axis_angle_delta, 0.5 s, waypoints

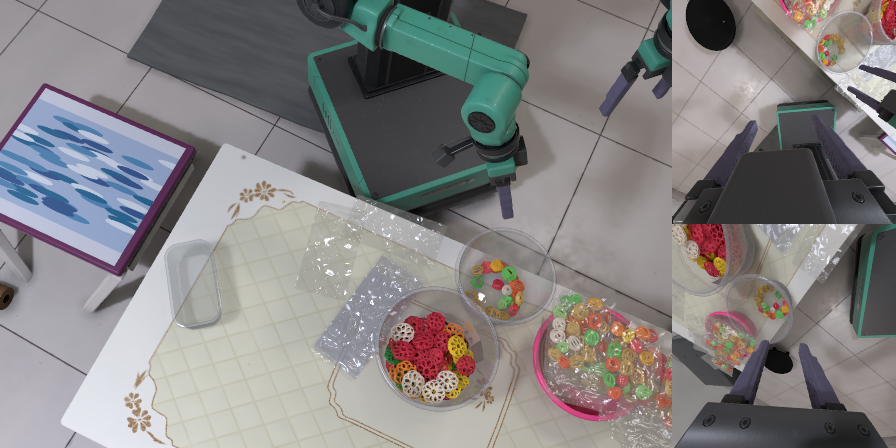R 423 -63 233, 29 20 -94, -93 30 -23, 44. L 389 128 384, 0 0 -100, 0 -100 0, 80. Camera 753 -494 1282, -34 14 -93, 35 94 1

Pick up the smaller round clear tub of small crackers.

right position: 0.0 0.0 -4.7; rotation: 0.28 -0.96 -0.06 0.1
left position: 0.0 0.0 -4.7; rotation: 0.07 -0.98 0.16 0.1
